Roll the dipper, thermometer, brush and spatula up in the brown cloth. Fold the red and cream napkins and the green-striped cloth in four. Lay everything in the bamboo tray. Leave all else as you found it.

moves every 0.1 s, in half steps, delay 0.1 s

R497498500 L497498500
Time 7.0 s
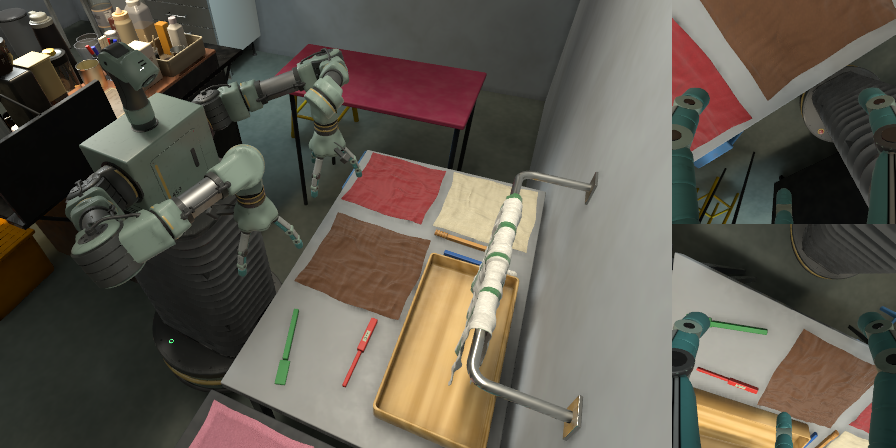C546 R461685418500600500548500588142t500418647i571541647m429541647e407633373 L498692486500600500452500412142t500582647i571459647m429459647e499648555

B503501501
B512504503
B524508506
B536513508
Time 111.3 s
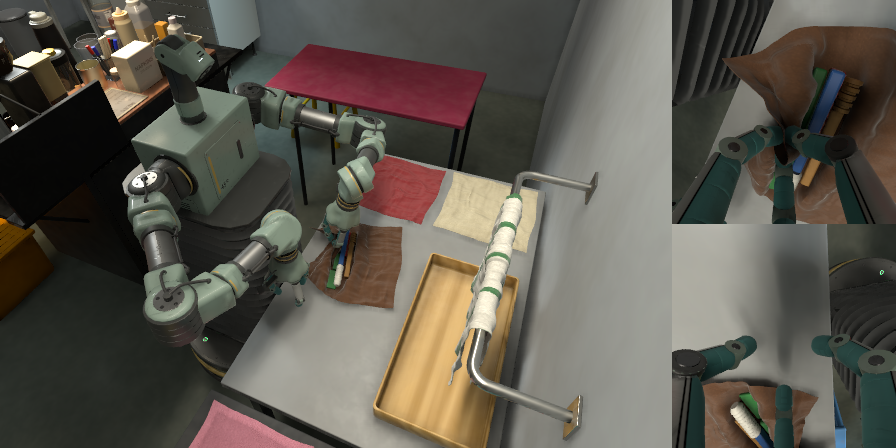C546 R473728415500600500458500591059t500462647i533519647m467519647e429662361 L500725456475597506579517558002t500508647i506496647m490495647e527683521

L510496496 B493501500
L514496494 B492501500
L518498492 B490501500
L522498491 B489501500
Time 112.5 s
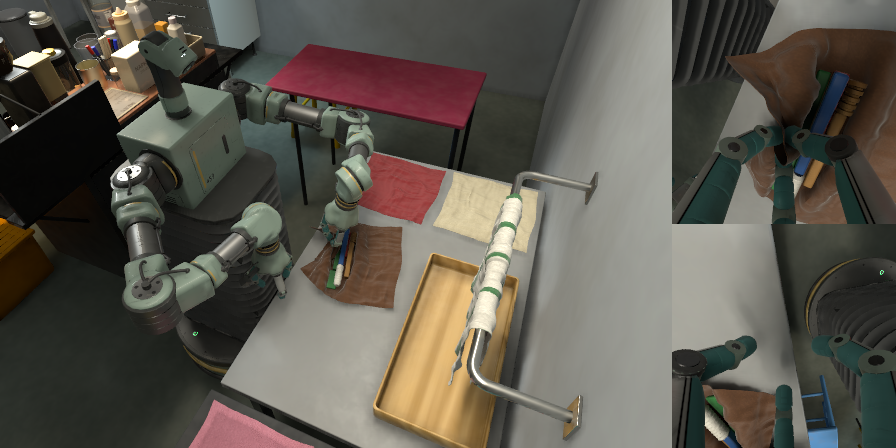C546 R461728422500600500458500591059t500462647i533519647m467519647e417662368 L499725457474597506579518558002t500508647i506496647m490495647e514679524

L536498479 B482502500
L538498481 B482502500
L538498483 B482502500
L535498484 B483501500
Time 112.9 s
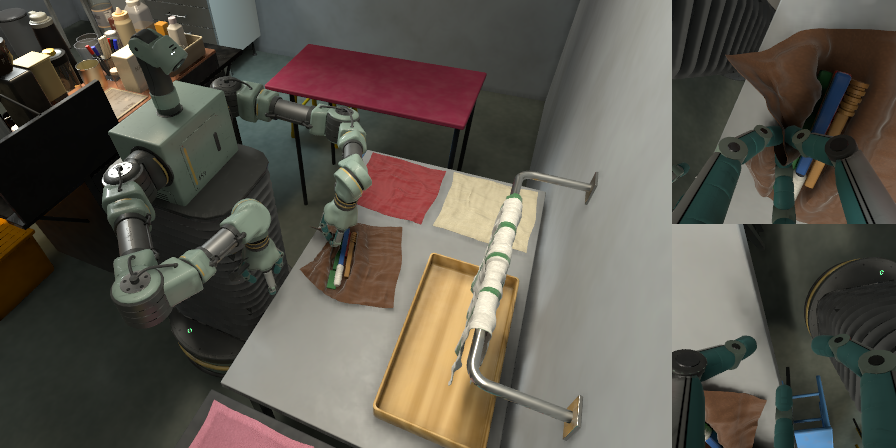C546 R455728425500600500458500591059t500462647i533519647m467519647e411662371 L499725457475597506579517558002t500508647i506496647m490495647e507676524

L532496481 B483501500
L533496482 B484501499
L532498484 B484502499
L529498487 B486502500
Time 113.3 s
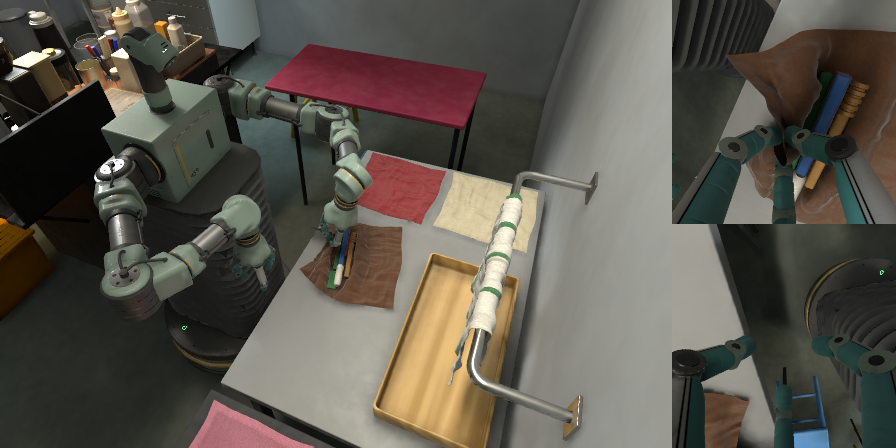C546 R449728429500600500458500591059t500462647i533519647m467519647e405662375 L499725457474596506579518558002t500508647i506496647m490495647e500674523

L528498488 B487501500
L525496488 B488501500
L521498487 B489501500
L517498491 B491501500
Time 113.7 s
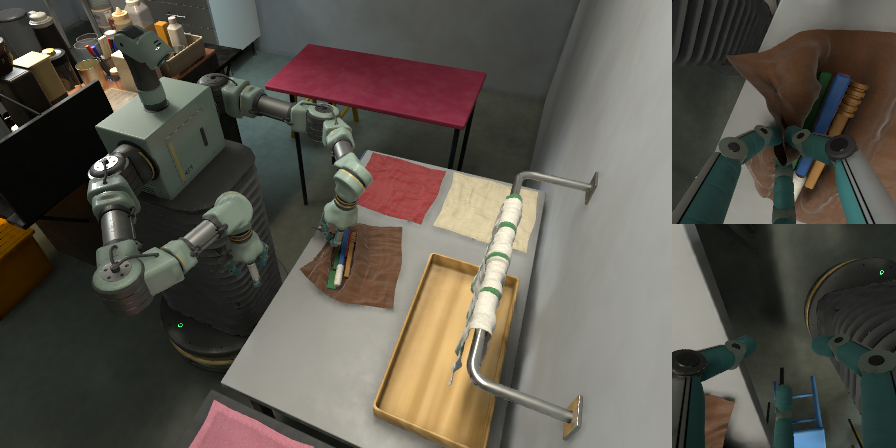C546 R444728431500600500458500591059t500462647i533519647m467519647e400662377 L499725457474597506579518558002t500508647i506496647m490495647e493672521

L514498494 B493500500
L513498495 B494500500
L508498497 B496500500
L504496498 B498501500
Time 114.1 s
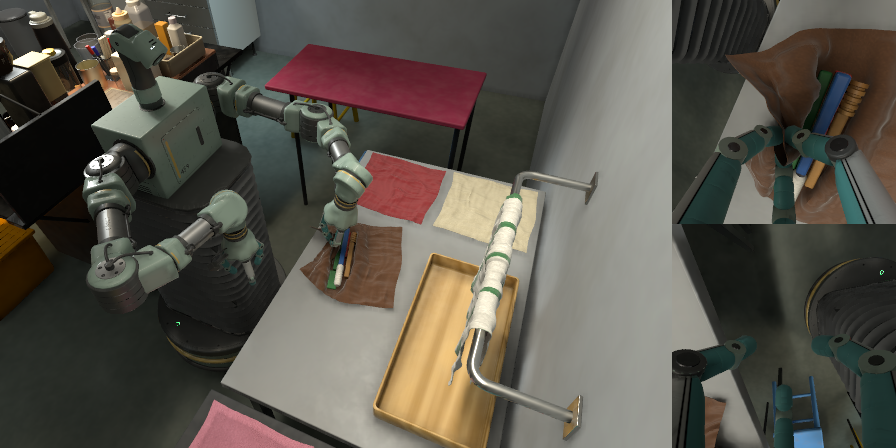C546 R441728433500600500458500591059t500462647i533519647m467519647e397662379 L499725457475597506579518558002t500508647i506496647m490495647e489671520

hold
hold
hold
hold
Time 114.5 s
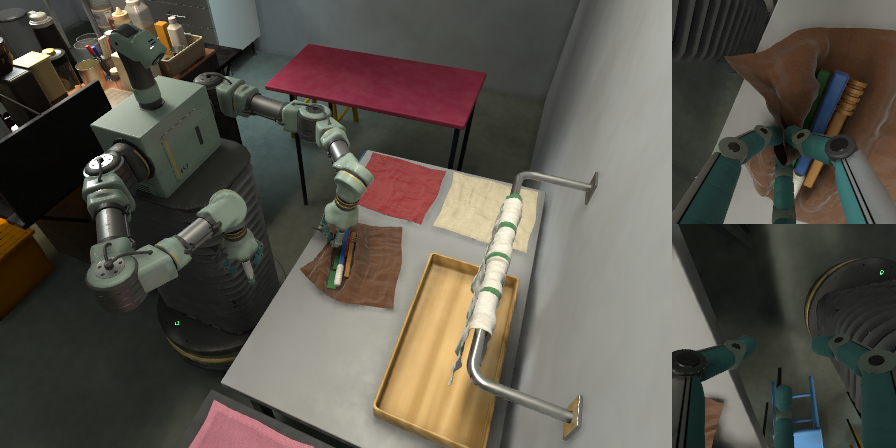C546 R441728433500600500458500591059t500462647i533519647m467519647e397662379 L499725457475597506579518558002t500508647i506496647m490495647e488671520

L490498504498500496500
L486502506497502494500
L478506509497504489500
L472510512495504487500
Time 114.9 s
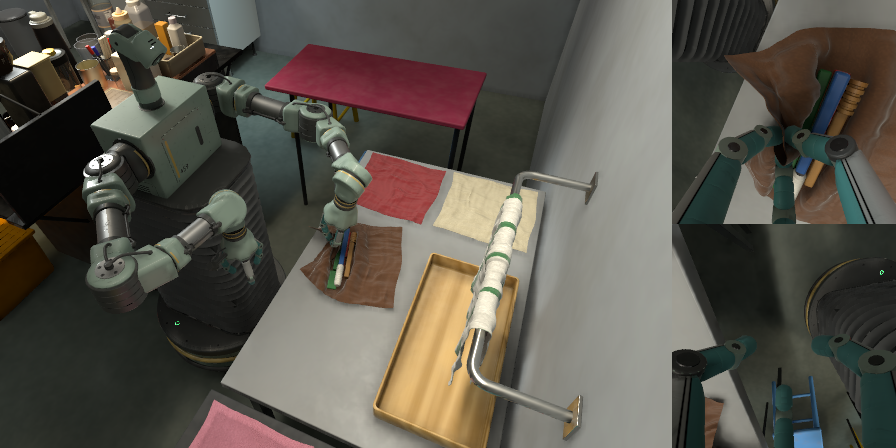C546 R441728433500600500458500591059t500462647i533519647m467519647e397662379 L499725457476597505580517558002t500508647i506496647m490495647e489671521

L468514514495504485500
L465516514495504485500
L468518514495506485500
L469520515495506485500
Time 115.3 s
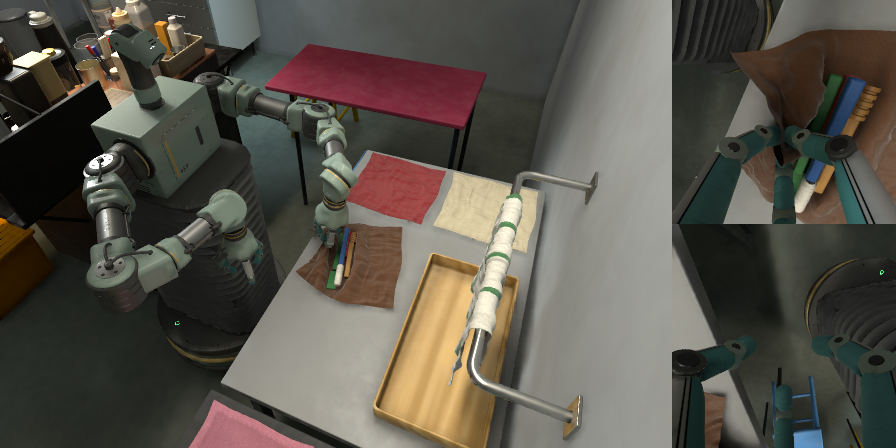C546 R441728433500600500458500591059t500462647i533519647m467519647e397662379 L495728458484599503582512556002t500508647i506496647m490495647e491674526

L472524515495508485500
L474526516497508486500
L474526516497508486500
L475524518497506486500
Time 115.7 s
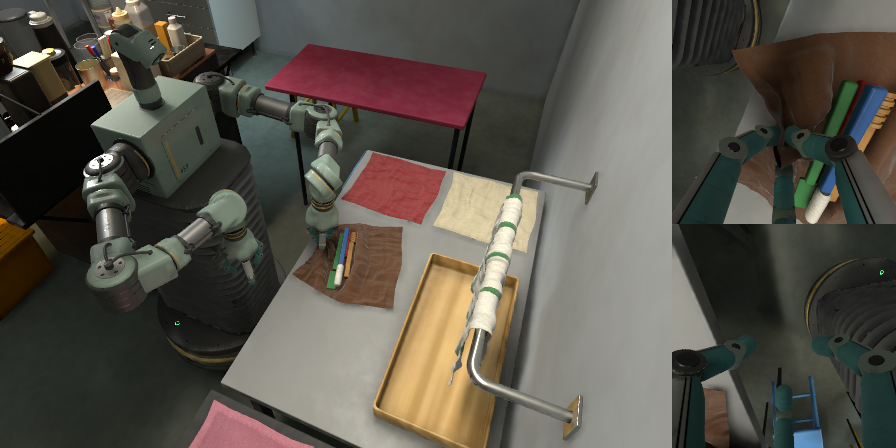C546 R441728433500600500458500591059t500462647i533519647m467519647e397662379 L490732460493600502585506552002t500508647i506496647m490495647e492678530

L474516519497508489500
L474510522497508492500
L472506526498508496500
L474504528499508499500
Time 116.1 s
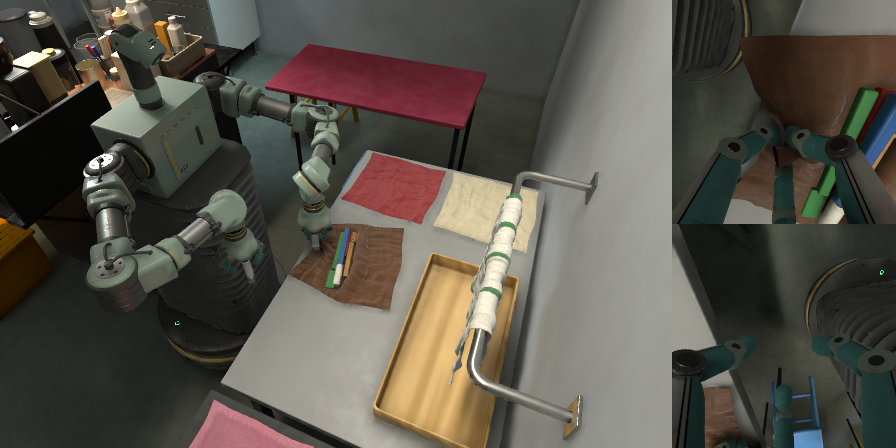C546 R441728433500600500458500591059t500462647i533519647m467519647e397662379 L486735463499600500587501549002t500508646i506496647m490495647e493680533

L472504529500508500500
L471502528500508500500
L470500529500508500500
L471500528500508500500
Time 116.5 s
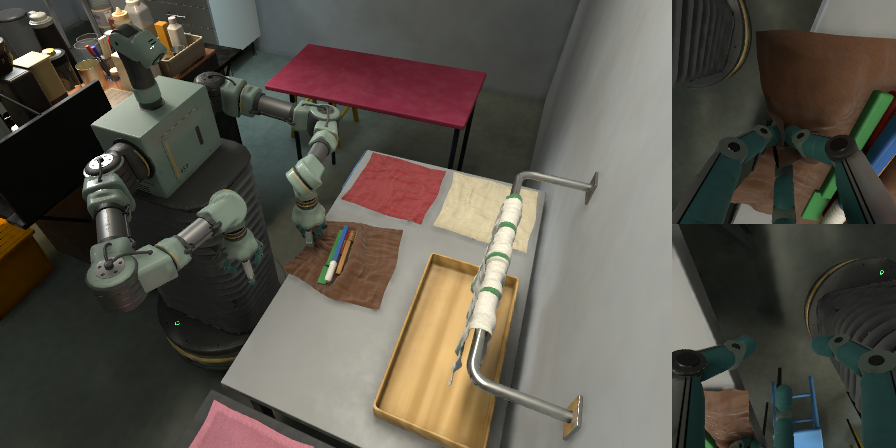C546 R441728433500600500458500591059t500462647i533519647m467519647e397662379 L482736467500600500589500545002t500508646i506496647m490495647e494682536

L471498528
L472500526501506501500
L475498523
L479498519500504500500
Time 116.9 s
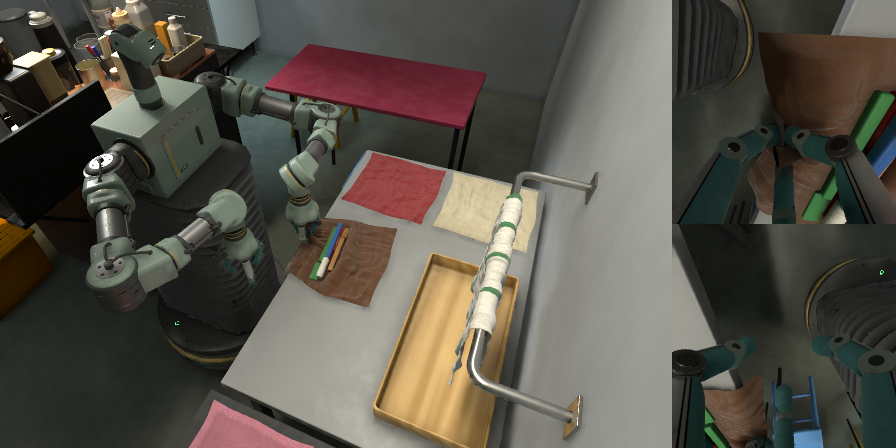C546 R441728433500600500458500591059t500462647i533519647m467519647e397662379 L478737471500600500591500542002t500508646i506496647m490495647e495682539

L486498512
L492498506500502500500
hold
hold
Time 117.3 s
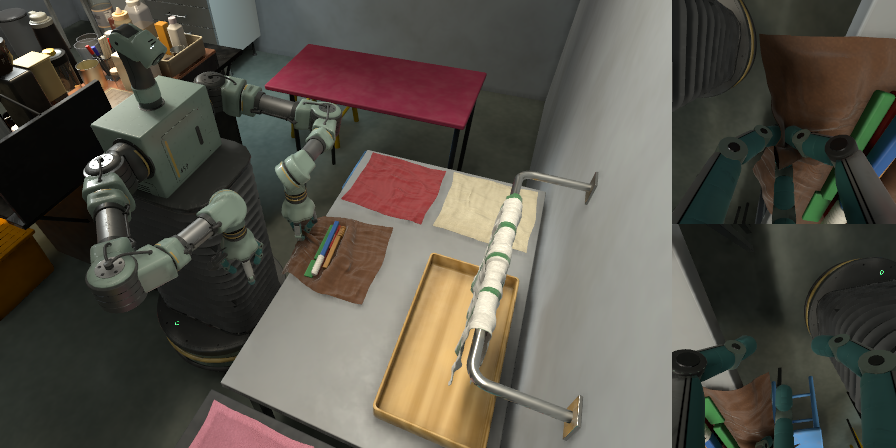C546 R441728433500600500458500591059t500462647i533519647m467519647e397662379 L475737473500600500592500540002t500508646i506496647m490495647e495683540

hold
Lt500493496i488507492m511506493
Lt500507499i503499497m498499498
Lt500524500i521489499m482490500
Lt500526501i526485500m477486501
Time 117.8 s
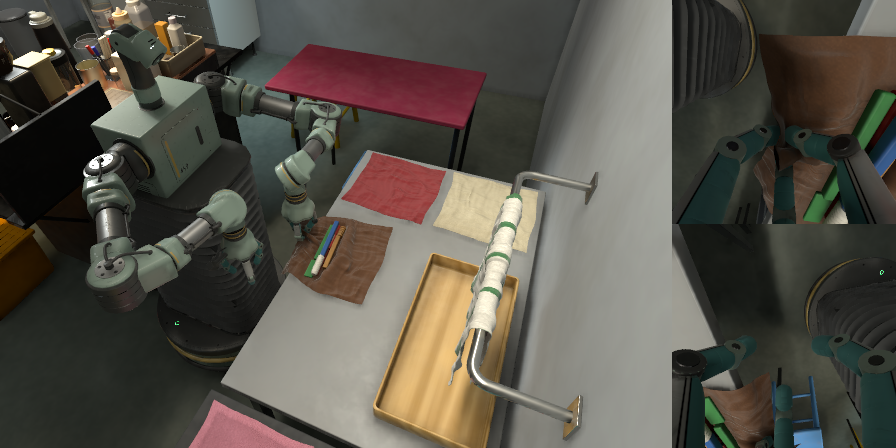C546 R441728433500600500458500591059t500462647i533519647m467519647e397662379 L475737473500600500592500540004t500511646i507496646m490495645e495683540

Lt500524501i525486501m478487501
Lt500512500i514492500m488493500
Lt500505500i505497500
hold
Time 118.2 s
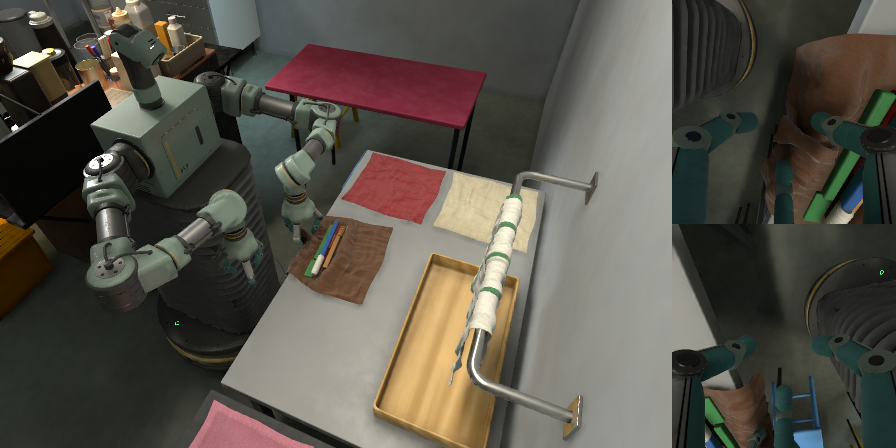C546 R441728433500600500458500591059t500462647i533519647m467519647e397662379 L475737473500600500592500540059t500538647i532482646m468481647e495683540

hold
hold
hold
hold
